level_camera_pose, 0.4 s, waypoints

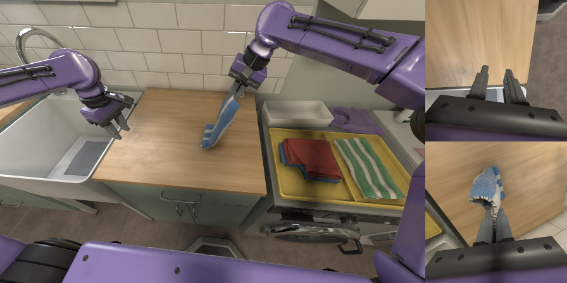R 67 308 429, -34 94 8, -91 -35 21, 9. L -309 383 342, 0 100 0, -33 0 -94, 30. Base. Head 6 52. Camera 565, 0 79 62, 100 0 0
R517577357466594508409465521009 L423596335500600500467500406030 B500500500 E500500

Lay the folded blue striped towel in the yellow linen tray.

R535557355469593521424463553005
